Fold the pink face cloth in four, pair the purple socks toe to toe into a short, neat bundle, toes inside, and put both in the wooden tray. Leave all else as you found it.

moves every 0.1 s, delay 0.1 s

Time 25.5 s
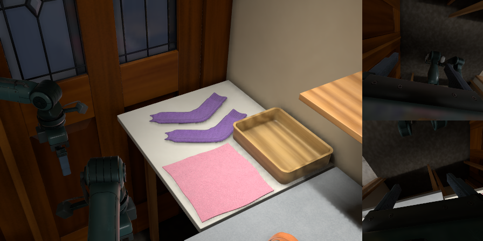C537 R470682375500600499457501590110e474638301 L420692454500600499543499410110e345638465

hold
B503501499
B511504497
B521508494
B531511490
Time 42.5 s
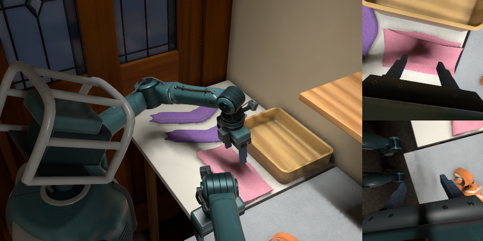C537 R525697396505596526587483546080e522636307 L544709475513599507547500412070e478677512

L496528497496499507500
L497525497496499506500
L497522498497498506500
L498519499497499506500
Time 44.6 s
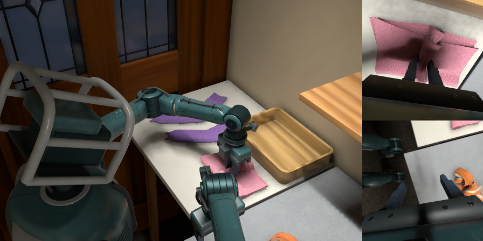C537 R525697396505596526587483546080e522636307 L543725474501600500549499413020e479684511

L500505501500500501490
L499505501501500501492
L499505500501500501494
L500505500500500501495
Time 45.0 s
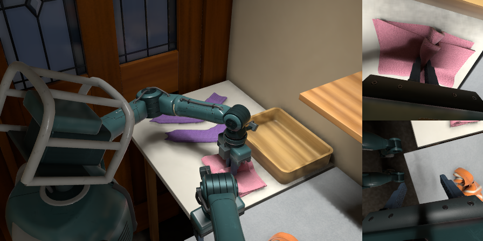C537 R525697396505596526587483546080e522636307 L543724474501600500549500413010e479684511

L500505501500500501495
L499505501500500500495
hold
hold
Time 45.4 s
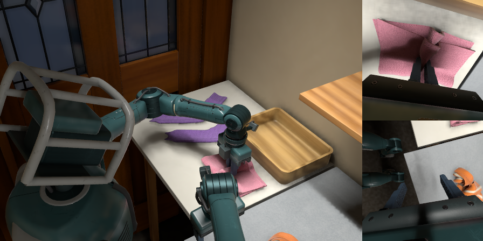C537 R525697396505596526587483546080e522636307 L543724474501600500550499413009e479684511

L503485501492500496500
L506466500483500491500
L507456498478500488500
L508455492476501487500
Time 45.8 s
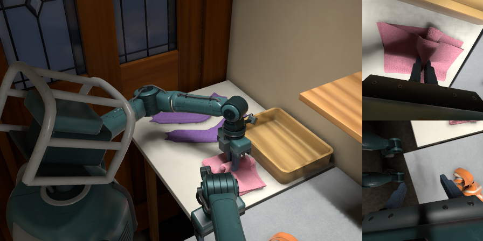C537 R525697396505596526587483546080e522636307 L544715474509598483549481415009e473683515

L512455484474500485500
L515457476473500484500
L517472470471500484500e489515504
L517490469470500484500
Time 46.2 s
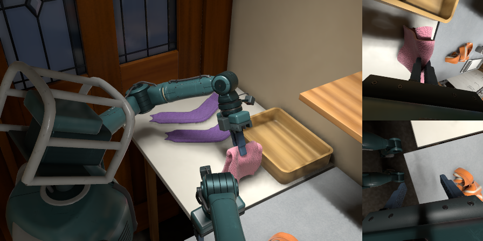C537 R525696396505596526587483546080e522636307 L550696465530580448539440430009e469686517

L510506482475500486500
L500517500483500490500
L488524520492500495500
L481527534499500499500
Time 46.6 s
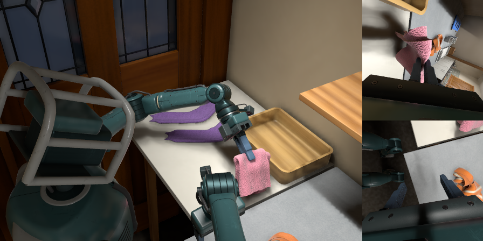C537 R525697396505596526587483546080e522636307 L552700461541554426526416453009e459696519

L479525536503500502500
L480524534506500504500
L482524530509501505500
L485524526511501506500
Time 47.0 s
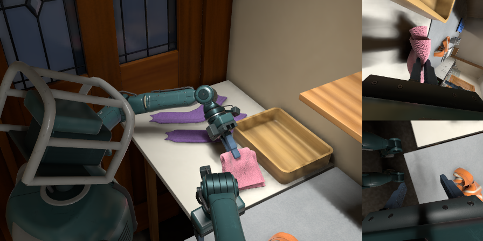C537 R525697396505596526587483546080e522636307 L543711477540559430529420448009e448696523

L489526520512500508500
L492525514512500508500
L496515508508500505500
hold
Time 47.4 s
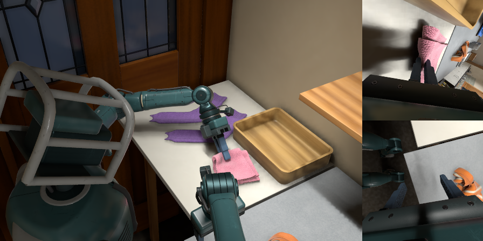C537 R525697396505596526587483546080e522636307 L539721484533573441536432436009e447695523

L500501500502500500500
hold
hold
hold
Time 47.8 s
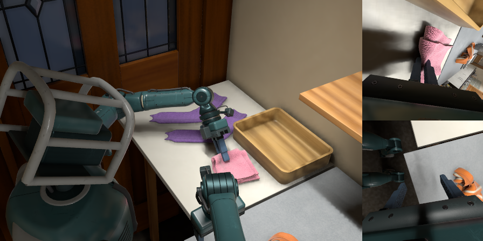C537 R525697396505596526587483546080e522636307 L539721485533575442536433435009e447695523

L501499497500500500510
L502498495500500500522
L502496496
L501492499500500501521e502494501
L496480508
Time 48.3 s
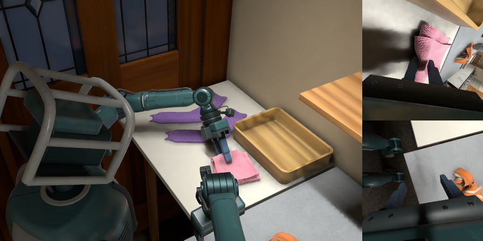C537 R525697396505596526587483546080e522636307 L539720483532575442536433435034e449694523

L490470518501502499500
L479472527506515496500
L470480533512529494500
L464485536514535493500
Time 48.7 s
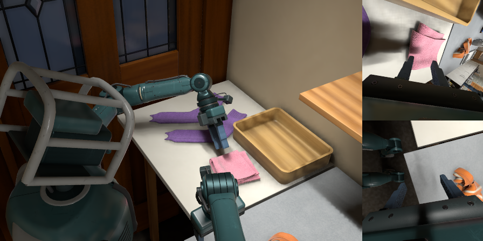C537 R525697396505596526587483546080e522636307 L533709492527577442523437426041e446689524

L460488538514537493500
L459492539514537493500
L461497539515537493500
L462500538515537493500
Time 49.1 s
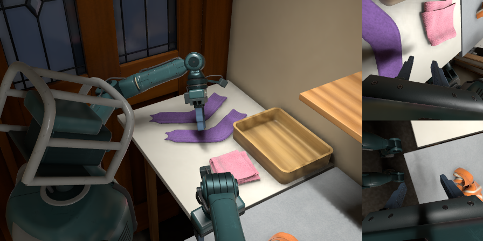C537 R525697396505596526587483546080e522636307 L516704509507587451472454416041e443685525

L461503538514538493500e478487503
L461504538515538493500e471483503
L462504538515537493500e468485502
L462505538514536493500
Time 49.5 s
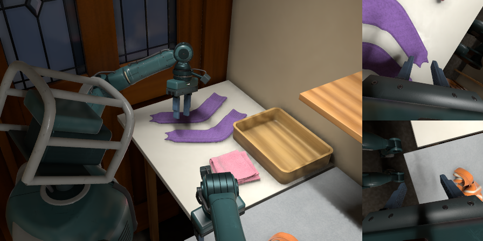C537 R525697396505596526587483546080e522636307 L499706526496596472424478438041e431679526

L462506538514537493500
L462508537514537493500
L465508534513534493500
L478505521508522496500
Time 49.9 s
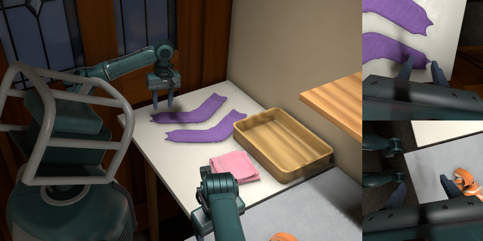C537 R525697396505596526587483546080e522636307 L482709542498600495401497485041e412674524

L493501507503508499500
hold
L501500500
L500500500
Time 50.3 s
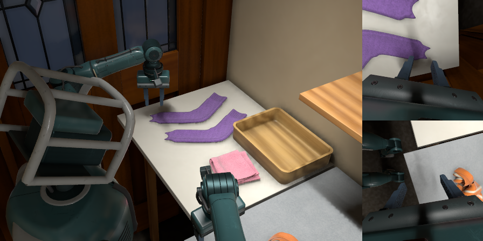C537 R525697396505596526587483546080e522636307 L479710545500600500400500498041e410674523

hold
L500508500
L500523500
L500531499
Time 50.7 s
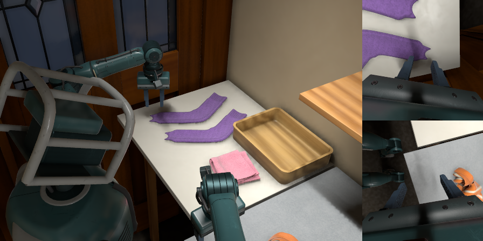C537 R525697396505596526587483546080e522636307 L479714545500600500400500497041e409673523

L501529499
L501523500
L500518500
L499513500
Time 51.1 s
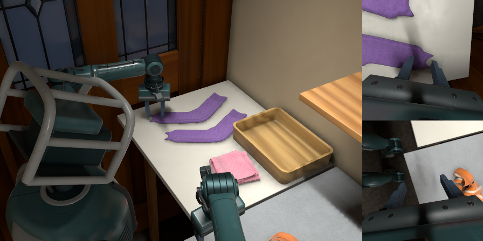C537 R525697396505596526587483546080e522636307 L479725545500600500400500497041e408673522

L500507500
L500506500500500500500
L500506500500500500500
L501505500500500501490
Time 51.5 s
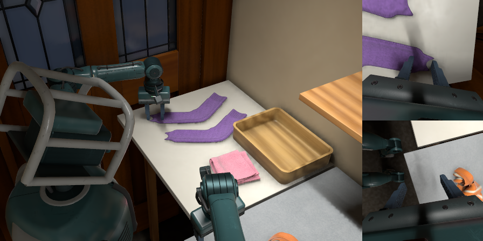C537 R525697396505596526587483546080e522636307 L479726545501600500400501497041e407672522

L503505500
L504505500500500501481
L503505500
L503505500499500501490
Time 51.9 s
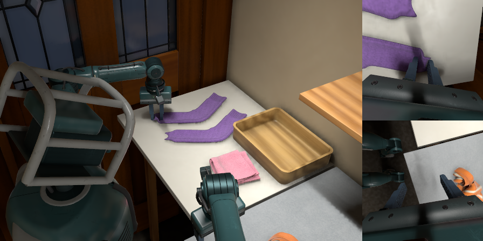C537 R525697396505596526587483546080e522636307 L481726545501600501400501497021e409673522

L504505500499500501490
L503505501500500502493
L504505501500500502494
L503505500
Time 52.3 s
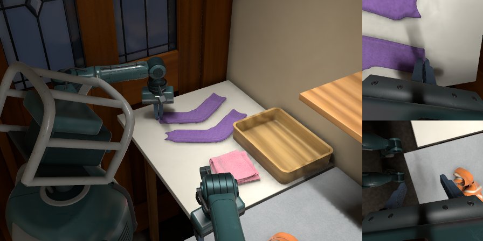C537 R525697396505596526587483546080e522636307 L483726545501600500400501497003e411674523

hold
hold
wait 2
L510480500500500494500
L520457501500501488500
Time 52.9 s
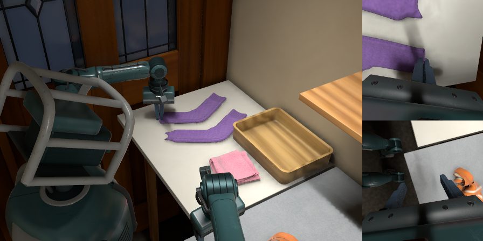C537 R525697396505596526587483546080e522636307 L483725545501600500400501497003e411674523

L523447501500501487500
L526449501501501488500
L532453502505502490500
L538455503509503493500
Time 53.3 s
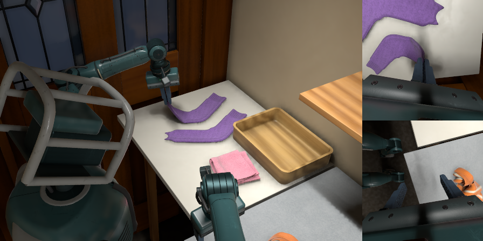C537 R525697396505596526587483546080e522636307 L494703546520598502402520499003e418676525

L543456504511503495500
Re500500499 L545456505512503495500e553498502
L546458504512504495500e552492498
L547459504512504495500e551486494
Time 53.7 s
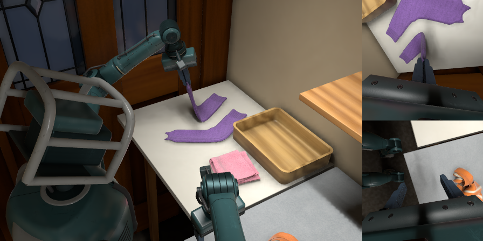C537 R525697396505596526587483546080e522636307 L513683548529594516404528508003e441675526

L549464504510503495500
L550467504509503495500
L553469504508503495500
L555471504507503495500
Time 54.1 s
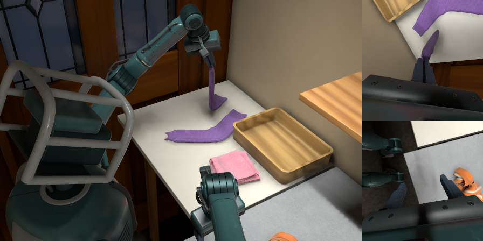C537 R525697396505596526587483546080e522636307 L535667549536589527407533517003e463667520

L554473504506503495500
L551475503506503495500
L542481499506502495500
L531489495506502496500
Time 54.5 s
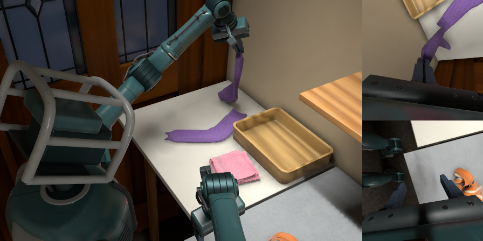C537 R525697396505596526587483546080e522636307 L557655550544584532410537524003e480654506

L512503489504501497500
L496516483
L485526480
L480530476e472532526
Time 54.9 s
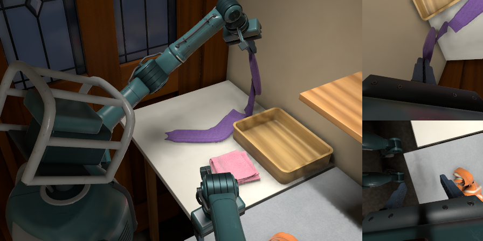C537 R525697396505596526587483546080e522636307 L561658544547581536412539526003e477662511

L477533472496499504500
L475535469491498509500
L473536467488497511500
L471537467488497512500e487509508
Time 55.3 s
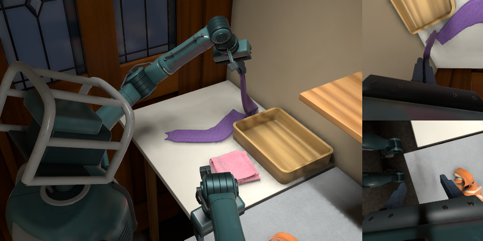C537 R525697396505596526587483546080e522636307 L551672531539587530408534522003e469672517

L470537468488497512500e480501510
L468537471488496513500e477498510
L464539481489496515500e477499509
L460539492490496517500e477500508
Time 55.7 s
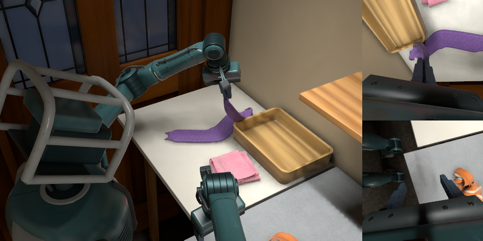C537 R525697396505596526587483546080e522636307 L537688518521596517403519512003e460672522

L456537499490496518500e474502508
L455535503491495518500e476506507
L458532504493496517500e482507505
L462528503495497516500e484506504
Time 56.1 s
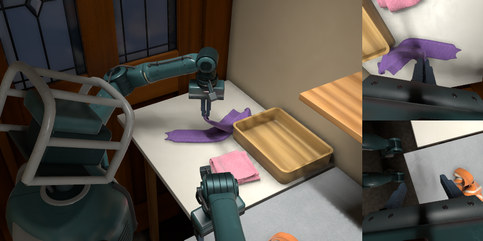C537 R525696396505596526587483546080e522636307 L519704518495600505400495505003e450674525

L466523502497498515500e487501502
L469520502499500515500e492497501
L473517501500500514500e493495501
L475514501500500513500e495491500
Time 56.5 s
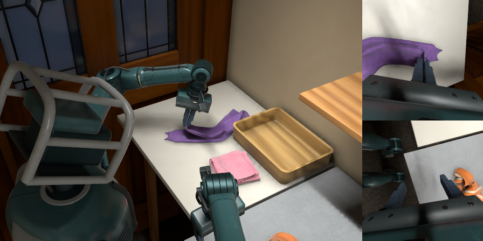C537 R525697396505596526587483546080e522636307 L504714519472596501404472504003e445673525

L483510501500500509500e496492500
hold
hold
L500500500
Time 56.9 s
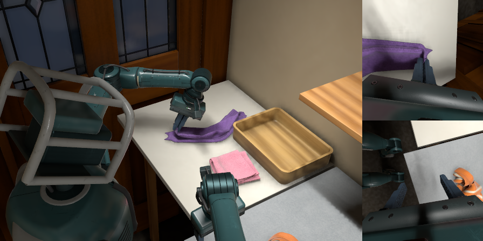C537 R525697396505596526587483546080e522636307 L498717520463593501407463503003e444671525

hold
L500500500500500500510
L498500500
L495500500500500500522
L495500500
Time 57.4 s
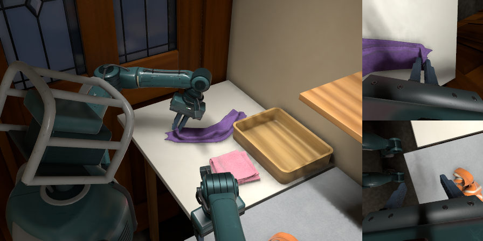C537 R525697396505596526587483546080e522636307 L498717519463593501407463503017e443671526

L497499500500500500518
L501494500500500496500
L505488500500500491518
L509485500500500488500
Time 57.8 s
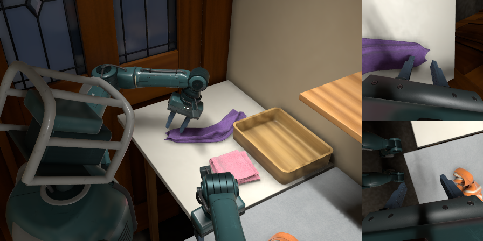C537 R525697396505596526587483546080e522636307 L497716519467594501406467503044e440671526

L513485500500500488518
L516488499500500488500
L518492499499500487518
L520494499499500487500
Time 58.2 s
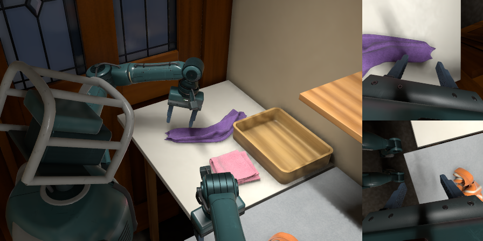C537 R525697396505596526587483546080e522636307 L503710519485599501401485503071e438671526

L521495499500500488500
L515497499500500492500
hold
hold
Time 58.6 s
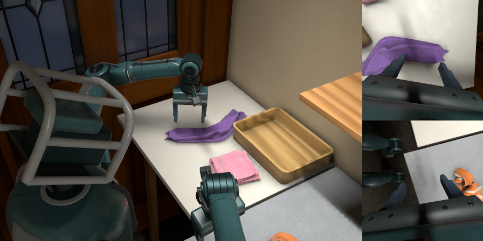C537 R525697396505596526587483546080e522636307 L510708519500600500400500503080e438671526

L500501500
L500511500
L500522501
L499527501500499500500
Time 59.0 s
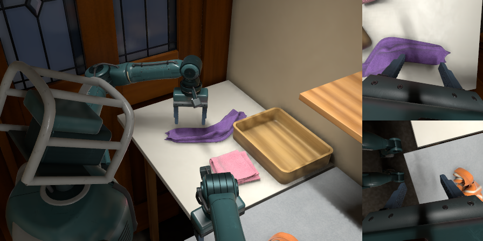C537 R525697396505596526587483546080e522636307 L510713519499600500400499503080e437672526

L499525500
L500522500
L500519501
L500516500
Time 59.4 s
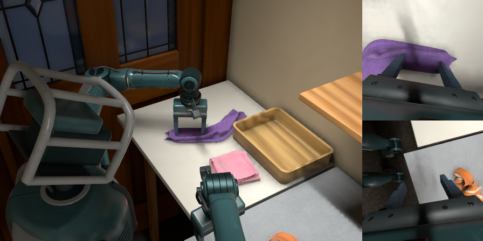C537 R525697396505596526587483546080e522636307 L510723519500600500400500502080e436674526

L500513500
L500509500
L499508500
L499507500
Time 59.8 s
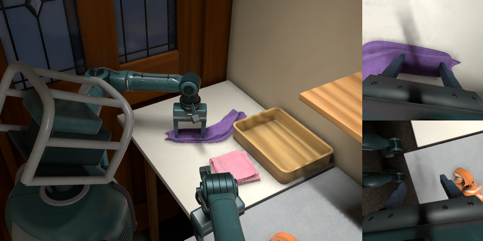C537 R525696396505596526587483546080e522636307 L510725519500600501400500502080e436675526

L500505500499499500490
L502505500499499500490
L504505500500500501490
L506505500500500501490
L507505500500500500490
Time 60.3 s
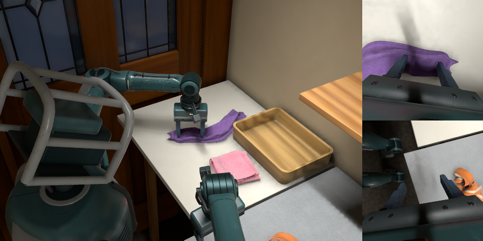C537 R525697396505596526587483546080e522636307 L512725519500600500400500501065e437675526

L506504500500500500490
L506505500500500500490
L506505500500500501490
L507505500500500500490
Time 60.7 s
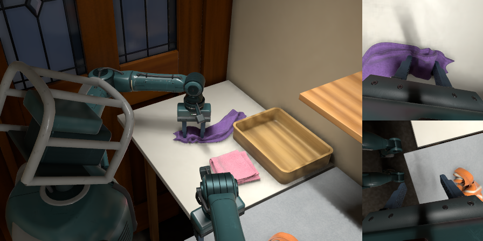C537 R525697396505596526587483546080e522636307 L514725519500600500400500501045e440675526

L507505500500500500490
L507505500500500500490
L506505501500500501490
L506504501500500501490
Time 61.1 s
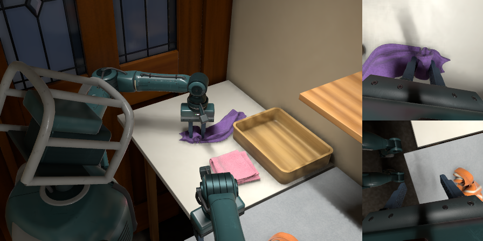C537 R525697396505596526587483546080e522636307 L517725519500600500400500501025e443675526

L504505500500500500490
L502505500500500500490
L499504500500500501493
L499505500499500501495
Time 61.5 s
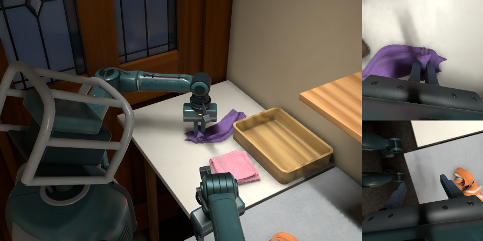C537 R525697396505596526587483546080e522636307 L519725519500600500400500501009e444675526

hold
L499504501500499500500
L503493503502488497500
L509479505503473492500
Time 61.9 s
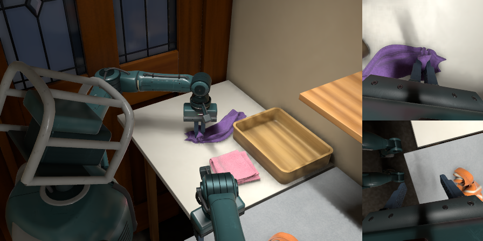C537 R525697396505596526587483546080e522636307 L519725519501600500400501499008e444674526

L513470507503466489500
L515470508503464489500
L519472513502464489500
L523472519500465488500
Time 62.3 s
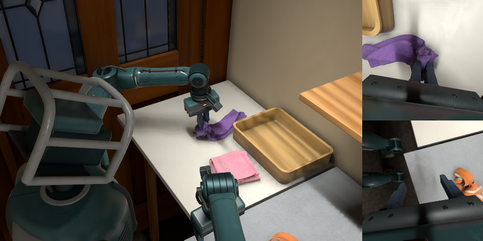C537 R525697396505596526587483546080e522636307 L525713523514599509415517450008e444672525

L526473524499465487500e512490497
L528475528498465486500
L528483531497465485500
L528492532497466484500
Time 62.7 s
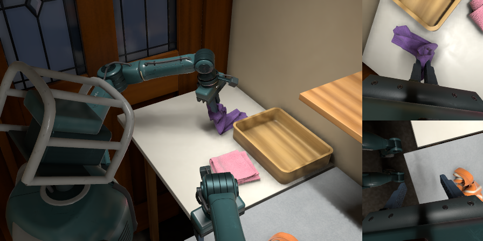C537 R525697396505596526587483546080e522636307 L536702534526595517457527414008e450669524

L528500533497467482500
L527504534496469481500
L527511533499477482500
L527518531503487485500
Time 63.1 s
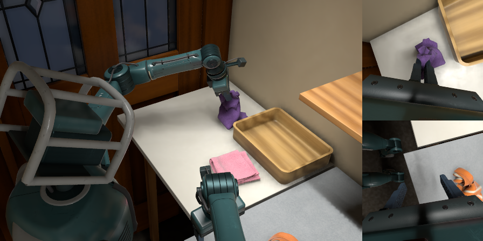C537 R525697396505596526587483546080e522636307 L549702549540588528509526404008e455671523

L521520522507499490500
L513517511512509495500e497506502
L506511497517518501500e493503503
L502506487521524507500e491502503
